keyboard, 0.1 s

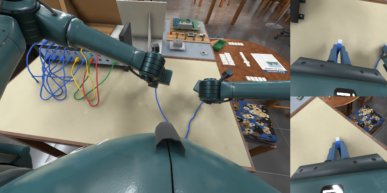R 296 443 368, 46 71 54, 76 0 -64, 13. L 56 385 392, 18 81 56, 95 1 -31, 13. Base. Head 8 52. Camera 459, 0 79 62, 100 0 0

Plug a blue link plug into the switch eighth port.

R> r6 x13 L> a4 r5 s2 x13
